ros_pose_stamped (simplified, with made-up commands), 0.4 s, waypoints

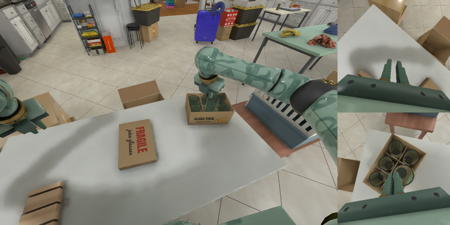R 571 -298 956, 20 -34 -92, -83 -55 2, 5. L 504 361 982, 33 23 -91, 57 -82 0, 14. Base. Head -12 47. Camera 156 -17 1342, 66 -14 -74, -21 -98 0
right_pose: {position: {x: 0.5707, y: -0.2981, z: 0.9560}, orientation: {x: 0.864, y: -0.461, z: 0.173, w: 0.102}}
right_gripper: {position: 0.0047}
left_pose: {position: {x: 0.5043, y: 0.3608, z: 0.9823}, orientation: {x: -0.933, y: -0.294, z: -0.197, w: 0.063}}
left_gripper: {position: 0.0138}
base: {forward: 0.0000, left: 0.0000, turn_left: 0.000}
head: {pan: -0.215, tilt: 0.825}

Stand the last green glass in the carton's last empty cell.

right_pose: {position: {x: 0.5701, y: -0.2978, z: 0.8996}, orientation: {x: 0.865, y: -0.461, z: 0.173, w: 0.102}}
right_gripper: {position: 0.0000}
left_pose: {position: {x: 0.5046, y: 0.3607, z: 0.9824}, orientation: {x: -0.933, y: -0.294, z: -0.198, w: 0.063}}
base: {forward: 0.0000, left: -0.0001, turn_left: 0.000}
head: {pan: -0.214, tilt: 0.826}
